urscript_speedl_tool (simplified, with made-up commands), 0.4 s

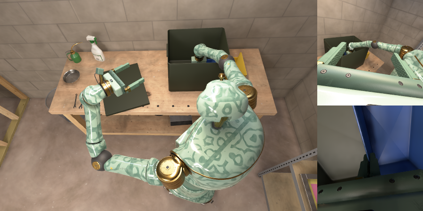R 235 1213 996, 2 100 1, 100 -2 -2, 3. L -151 657 530, 80 7 60, 61 -8 -79, 110. Camera 1327, -6 87 48, 100 6 0

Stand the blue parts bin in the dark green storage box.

right: speedl(in_tool([0.001, 0.000, 0.010, 0.00, 0.00, 0.00]), a=5)
right: rq_move(255)
left: speedl(in_tool([0.000, 0.000, 0.000, 0.00, 0.00, 0.00]), a=5)
left: rq_move(0)
